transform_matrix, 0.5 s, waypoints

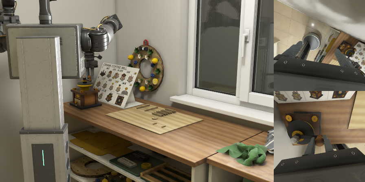R 589 -147 216, 0 0 -100, -62 -79 0, 27. L 409 308 518, -1 0 -100, 79 -61 -1, 110. Base. Camera -1753 -441 666, 97 -1 -23, -1 -100 -1
right matrix: 0.785 -0.619 0.003 0.589 -0.619 -0.785 0.001 -0.147 0.002 -0.002 -1.000 0.216; gripper: 0.027
left matrix: 0.614 0.789 -0.007 0.409 0.789 -0.614 0.003 0.308 -0.002 -0.008 -1.000 0.518; gripper: 0.110
base: 0.000 0.000 0.000

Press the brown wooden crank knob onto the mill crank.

right matrix: 0.786 -0.619 -0.018 0.590 -0.619 -0.785 -0.012 -0.147 -0.007 0.021 -1.000 0.220; gripper: 0.000
left matrix: 0.614 0.789 -0.007 0.409 0.789 -0.614 0.003 0.307 -0.001 -0.007 -1.000 0.518
base: 0.000 0.000 -0.001
